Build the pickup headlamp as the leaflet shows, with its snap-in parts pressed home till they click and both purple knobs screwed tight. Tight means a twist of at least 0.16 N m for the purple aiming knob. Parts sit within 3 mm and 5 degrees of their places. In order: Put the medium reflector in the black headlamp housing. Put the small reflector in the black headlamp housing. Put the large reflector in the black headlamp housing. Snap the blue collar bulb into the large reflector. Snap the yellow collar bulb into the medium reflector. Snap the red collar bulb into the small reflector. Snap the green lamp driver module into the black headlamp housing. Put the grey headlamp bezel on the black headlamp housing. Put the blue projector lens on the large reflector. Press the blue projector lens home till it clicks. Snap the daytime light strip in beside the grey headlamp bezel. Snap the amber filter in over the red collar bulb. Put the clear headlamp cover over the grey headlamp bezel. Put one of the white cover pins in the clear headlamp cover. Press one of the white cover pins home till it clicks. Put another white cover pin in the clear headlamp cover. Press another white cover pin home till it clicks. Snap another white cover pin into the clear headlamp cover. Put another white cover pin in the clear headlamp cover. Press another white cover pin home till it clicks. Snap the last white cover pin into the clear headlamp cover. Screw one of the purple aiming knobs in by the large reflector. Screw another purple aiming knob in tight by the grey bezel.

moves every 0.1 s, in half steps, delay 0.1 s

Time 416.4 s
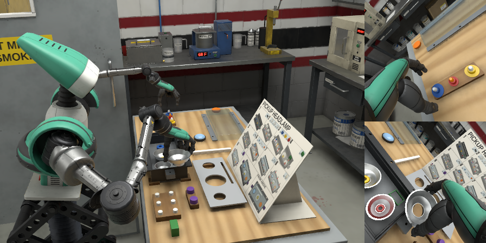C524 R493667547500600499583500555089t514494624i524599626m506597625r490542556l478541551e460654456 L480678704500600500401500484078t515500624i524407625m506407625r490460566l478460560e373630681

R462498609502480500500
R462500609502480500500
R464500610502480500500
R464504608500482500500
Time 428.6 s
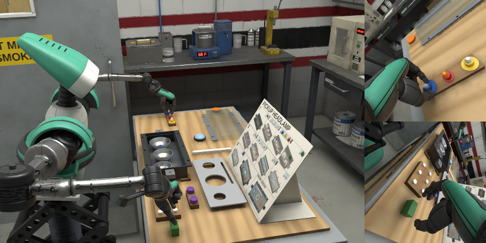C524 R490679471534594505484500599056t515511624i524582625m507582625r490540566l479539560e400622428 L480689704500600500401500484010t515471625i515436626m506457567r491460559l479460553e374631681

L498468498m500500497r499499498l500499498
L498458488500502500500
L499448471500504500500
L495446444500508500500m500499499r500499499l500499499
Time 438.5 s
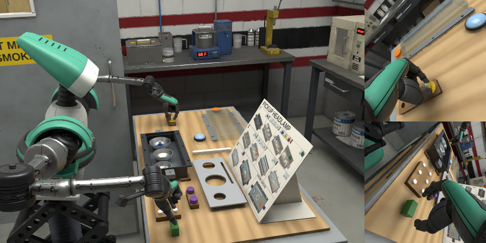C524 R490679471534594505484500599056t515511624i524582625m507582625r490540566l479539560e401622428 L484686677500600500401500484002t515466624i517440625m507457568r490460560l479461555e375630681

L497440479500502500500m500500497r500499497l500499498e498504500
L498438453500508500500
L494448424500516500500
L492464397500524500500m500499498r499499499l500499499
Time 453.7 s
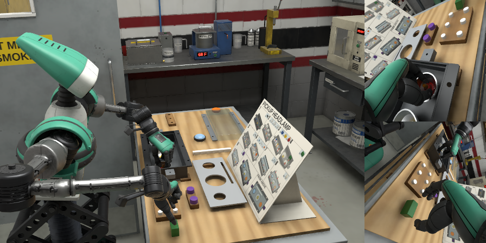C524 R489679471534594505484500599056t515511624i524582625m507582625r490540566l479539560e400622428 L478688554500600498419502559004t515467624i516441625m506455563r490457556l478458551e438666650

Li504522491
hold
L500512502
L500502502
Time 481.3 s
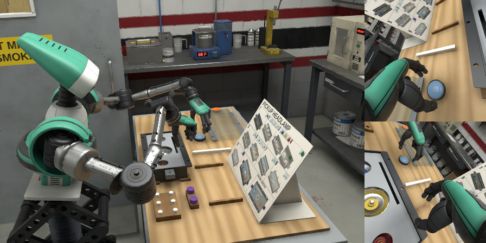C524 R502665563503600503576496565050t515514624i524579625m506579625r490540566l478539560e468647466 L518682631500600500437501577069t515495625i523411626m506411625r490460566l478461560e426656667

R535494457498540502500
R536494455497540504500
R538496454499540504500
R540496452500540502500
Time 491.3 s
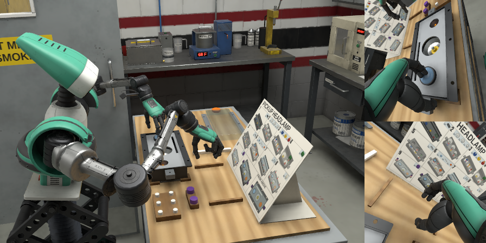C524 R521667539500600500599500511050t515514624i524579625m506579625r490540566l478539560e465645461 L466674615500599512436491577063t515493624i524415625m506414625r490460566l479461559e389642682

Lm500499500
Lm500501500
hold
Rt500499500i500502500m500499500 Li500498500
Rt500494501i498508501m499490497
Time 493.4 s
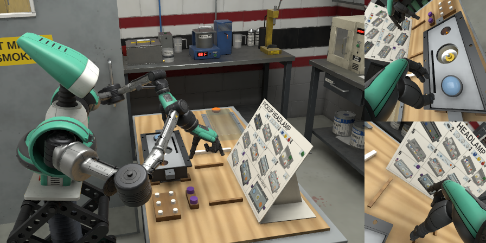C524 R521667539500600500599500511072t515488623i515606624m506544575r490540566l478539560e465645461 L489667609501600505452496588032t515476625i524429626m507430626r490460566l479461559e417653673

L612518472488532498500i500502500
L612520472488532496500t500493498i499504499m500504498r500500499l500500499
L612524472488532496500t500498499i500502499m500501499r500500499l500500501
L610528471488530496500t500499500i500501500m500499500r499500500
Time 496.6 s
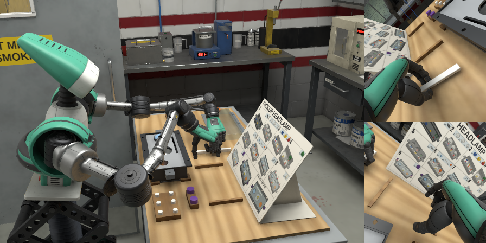C524 R521667539500600500599500511046t515505625i515589626m506544575r490540566l479539560e465645461 L530693597501600490488510599015t515468624i524439626m507438625r490460567l479461560e449656639

Lt500496500i500506500m500505500
Lt500497499i499502499m500502499r500500499
Lt501490497i499505498m499504498r500500497l500500498
Lt502483494i498507497m499507496l501500497
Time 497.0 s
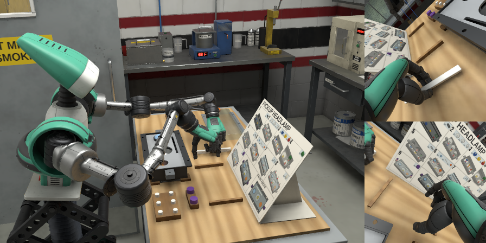C524 R521667539500600500599500511046t515505625i515589626m506544575r490540566l479539560e465645461 L530693597501600490488510599011t515468625i524442626m507441626r490460566l479461560e449656639

Lt502481493i498508497m499508496r500500497
Li498510497m499509496r500500497l501499497
Lr500500497
Lr500500497l500500498
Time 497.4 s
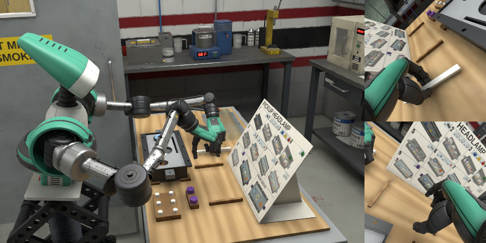C524 R521667539500600500599500511046t515505625i515589626m506544575r490540566l479539560e465645461 L530693598501600490488510599009t515465624i523441626m506442625r490460562l479460556e449656639

Lt501483494m500509496r500500497l500500498
hold
Li499510496r500499497l500499498
hold
L500494500
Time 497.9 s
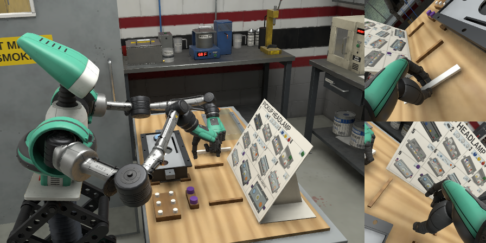C524 R521667539500600500599500511046t515505625i515589626m506544575r490540566l479539560e465645461 L530693598501600490488510599009t515466624i524442626m506442625r490459558l479460553e449656639

L498476500500496500500r499499498l500499498
L496456499500490500500
L492446501500478500500
L488448500500468500500r500498499
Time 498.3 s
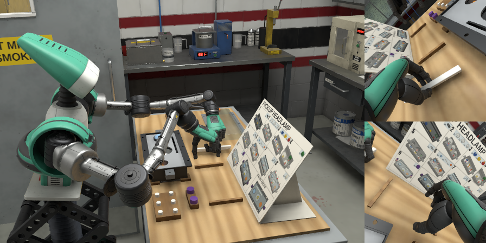C524 R521667539500600500599500511046t515505625i515589626m506544575r490540566l479539560e465645461 L530687597501600491484510598009t515466624i524442625m506442625r490458556l478458551e448655642

L480456499500462500500
L476462498500460500500
L472468497500460500500
L470470497498460500500
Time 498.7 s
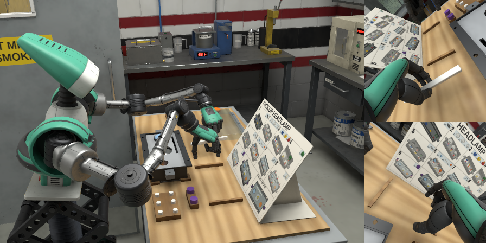C524 R521667539500600500599500511046t515505625i515589626m506544575r490540566l479539560e465645461 L526678597504600492458509590009t515466624i524442625m506442625r490457556l478458551e441657652

L466476497498462500500e462498545
L464478498498462500500
L464482496500462500500
L464486496500460502500
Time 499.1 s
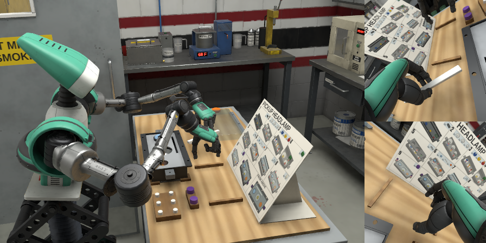C524 R521667539500600500599500511046t515505625i515589626m506544575r490540566l479539560e465645461 L520673597507599492436510576009t515466624i524442625m506442625r490457556l478458551e433656660

L462488496500460502500
L462490496500460500500
L462492496500462500500
L462494498500462502500
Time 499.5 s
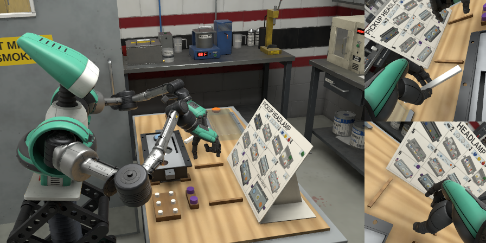C524 R521667539500600500599500511046t515505625i515589626m506544575r490540566l479539560e465645461 L512671596509599495417510555009t515466624i524442625m506442625r490457556l478458551e428656665

L462494498500460502500
L460494496500460502500
L460496496500460500500
L460498496500460500500
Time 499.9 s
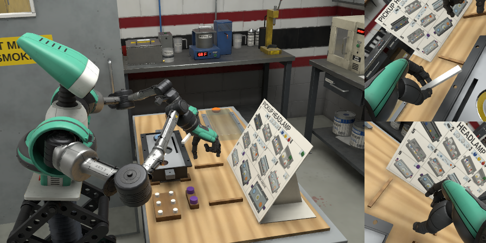C524 R521667539500600500599500511046t515505625i515589626m506544575r490540566l479539560e465645461 L505670596509600497405510530009t515466624i524442625m506442625r490457556l478458551e426655667

L458500495502460500500
L456500495502462502500
L454504495500462502500
L454510497500462500500
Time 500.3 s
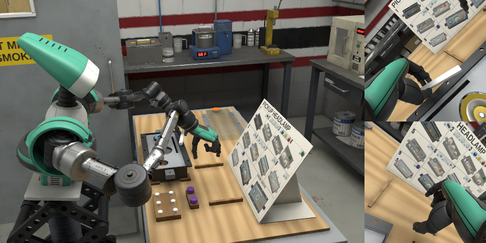C524 R521667539500600500599500511046t515505625i515589626m506544575r490540566l479539560e465645461 L496670595510600499401510503009t515466624i524442625m506442625r490457556l478458551e427656666

L458522495500470500500
L466530497502480500500
L480522499502490502500
L492510499
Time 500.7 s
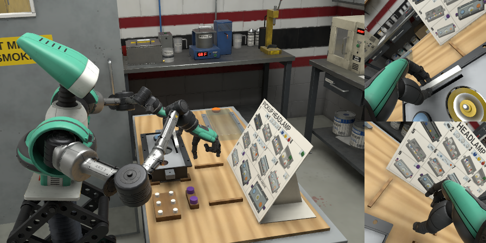C524 R521667539500600500599500511046t515505625i515589626m506544575r490540566l479539560e465645461 L488675595510599501402510484009t515466624i524442625m506442625r490457556l478458551e427658665

Lt503483494i497510496
hold
hold
L506502501502498500500
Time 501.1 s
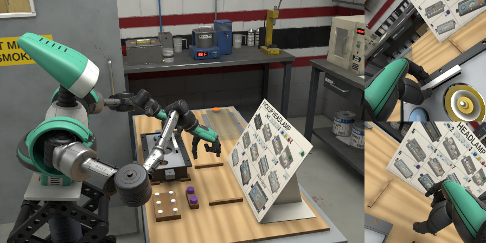C524 R521667539500600500599500511046t515505625i515589626m506544575r490540566l479539560e465645461 L488675595509600501402510484009t515466624i523442625m506442625r490457556l478458551e427658665

L510508500504494501500
L508514499
L502514498e500498500
L500514500
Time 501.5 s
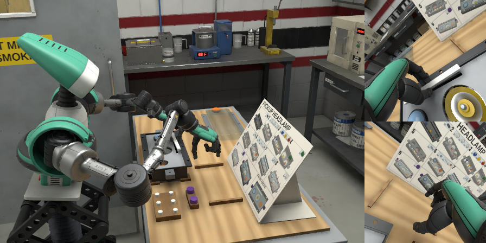C524 R521667539500600500599500511046t515505625i515589626m506544575r490540566l479539560e465645461 L489677595509600503402509481009t516466624i523442625m506442625r490457556l478458551e428659664

L498510500
L496508499
L494508499
L492510499t501483494
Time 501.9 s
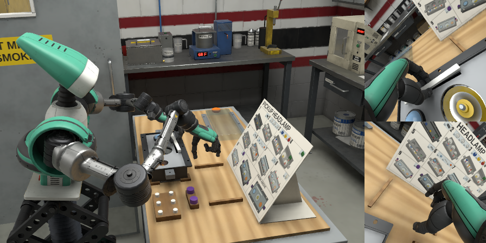C524 R521667539500600500599500511046t515505625i515589626m506544575r490540566l479539560e465645461 L489678595510599503402510481009t516465624i523441625m506442625r490457556l478458551e428658664

L490510498
hold
L498506500
hold
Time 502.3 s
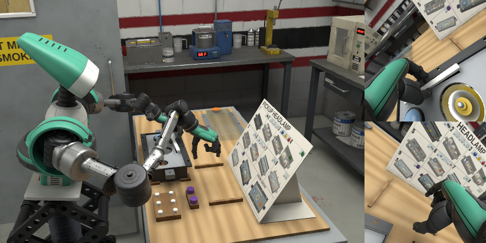C524 R521667539500600500599500511046t515505625i515589626m506544575r490540566l479539560e465645461 L488679594510599503402510481008t515465624i523441625m506442625r490457556l478458551e427659664

hold
hold
L502506500t500492498i500506498m500505498
Lt499500500i500501500m500501500
L502506500t500501500i500499500m500499500
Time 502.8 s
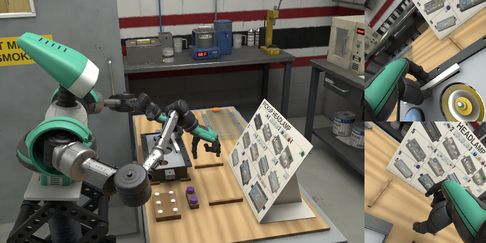C524 R521667539500600500599500511046t515505625i515589626m506544575r490540566l479539560e465645461 L488679594509600503402510481009t515466624i523442625m506442625r490457556l478458551e428659664

Lt500501500i499498500m500498500
L502504502t500501500i500496500m500497500
L500502502m500497500
L500494502i500495501m500496501
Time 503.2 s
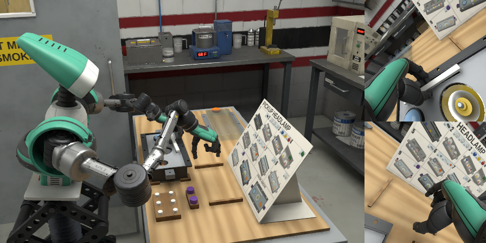C524 R521667539500600500599500511046t515505625i515589626m506544575r490540566l479539560e465645461 L489679594509600503402510481012t515469624i523441625m506441625r490457556l478458551e428659664

L500484500t501501499i500495501
L500478500
L494480497t501500500m500499500r500501501l500500501
L483488493t500500501r500502504l500501504
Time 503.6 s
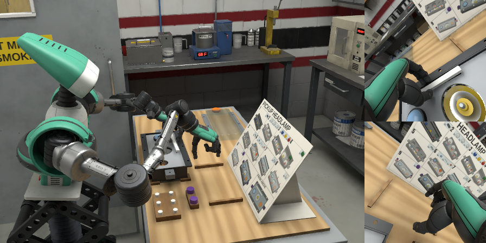C524 R521667539500600500599500511046t515505625i515589626m506544575r490540566l479539560e465645461 L489676595509600503402510481017t516469623i523436625m506437626r490457556l478458551e429658664

L474496488i501501500l500501503
L477506490r500502507l501502505
L490512496r500500504l500501503
L500518500r500500504l500500503
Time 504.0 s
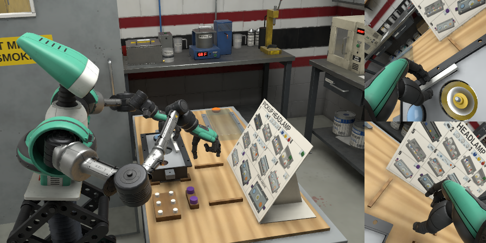C524 R521667539500600500599500511046t515505625i515589626m506544575r490540566l479539560e465645461 L484676593509600503402510481017t516469624i524437625m506437626r490459561l478460555e429658663

L502522500r500500502l500500502
L502530500i500499500r500500502
L502536502i500498501
L502536502i500497501m500498501r500500501l501500501
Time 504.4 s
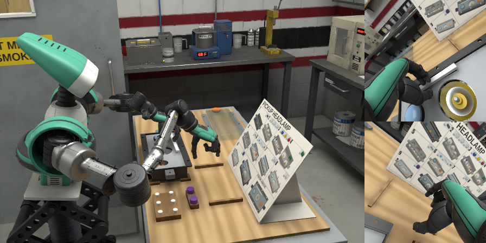C524 R521667539500600500599500511046t515505625i515589626m506544575r490540566l479539560e465645461 L485676593512599503403512481015t516469625i523439624m506438625r490459564l478460558e428659664

L500532502i500496502m500497502
L498522502i501495502m501496502
L496512501i501494503
L498510500m501496502
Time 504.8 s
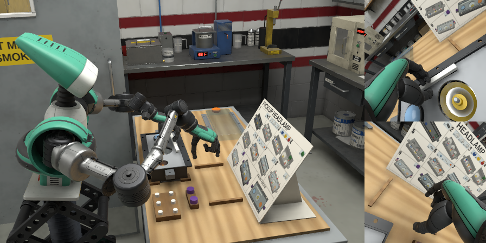C524 R521667539500600500599500511046t515505625i515589626m506544575r490540566l479539560e465645461 L485676593512599503403512481016t515469625i523439624m506438624r490459565l479460559e428659664

hold
L500512500i501495502
Lm500498501
hold
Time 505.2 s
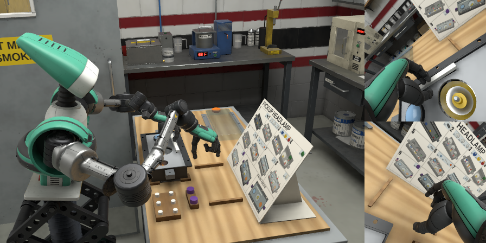C524 R521667539500600500599500511046t515505625i515589626m506544575r490540566l479539560e465645461 L484676593511599503402511481018t516469625i524437626m507435626r490459565l479460559e428659664

L500512500i500496501
L500506500
L502504500i500496500m499500500
L506504501
L508504503m500501500
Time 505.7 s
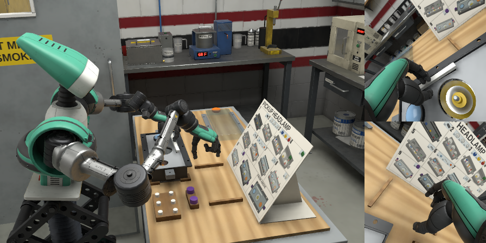C524 R521667539500600500599500511046t515505625i515589626m506544575r490540566l479539560e465645461 L485676593510599503402510481019t516469625i523435626m506435626r490459565l479460559e429659663

L508504503i501498500m500501500
L502504502i501499500
L496504499i501500500
L490504498
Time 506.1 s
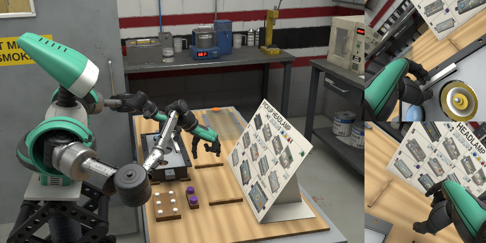C524 R521667539500600500599500511046t515505625i515589626m506544575r490540566l479539560e465645461 L485676593510599503402510481019t516469625i524434626m506437626r490459565l479460559e429659663

L488504498i500501500
Li499502500
L500504500i499504500
L504508501i499505499m500501499
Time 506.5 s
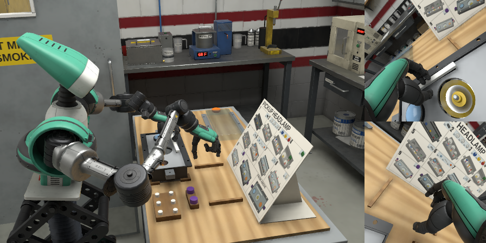C524 R521667539500600500599500511046t515505625i515589626m506544575r490540566l479539560e465645461 L484676593510599503402510481019t516469625i524433626m506436626r490459565l479460559e429659663

L506518501i499505499e497498504
L504526503i499504499
L502532502
L500536502i500502500
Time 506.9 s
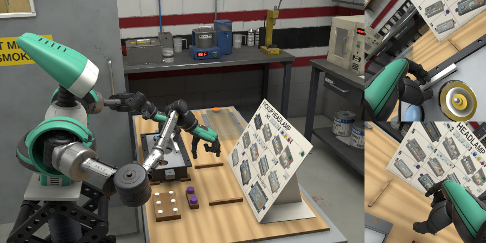C524 R521667539500600500599500511046t515505625i515589626m506544575r490540566l479539560e465645461 L485676593512599503403512481016t516469625i523437625m506438625r490459565l479460559e428658664

Lm500499501
L498528502
L496516501m501498502
L494510501i500500501m501497502
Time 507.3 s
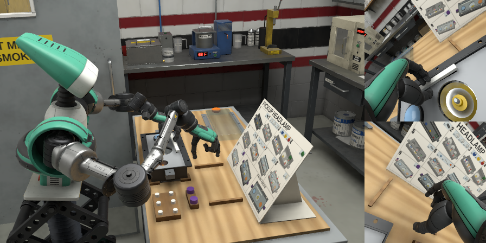C524 R521667539500600500599500511046t515505625i515589626m506544575r490540566l479539560e465645461 L485676593512599503403512481016t516469625i524438625m506438625r490459565l479460559e428659664

hold
Lm500498501
hold
L498512500501500504500
